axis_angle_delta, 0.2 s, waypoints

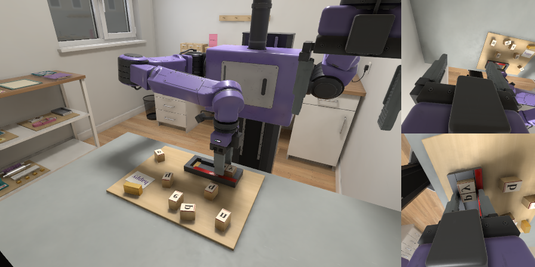R 376 24 47, 0 0 -100, 100 0 0, 48. L 554 252 328, 0 0 -100, 0 -100 0, 94. Camera 889 216 436, -79 -41 -46, -47 88 1

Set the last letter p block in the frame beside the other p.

right position: 1.9 -0.1 2.1; rotation: -0.01 -0.07 -1.00 6.5
left position: 0.0 0.0 0.0
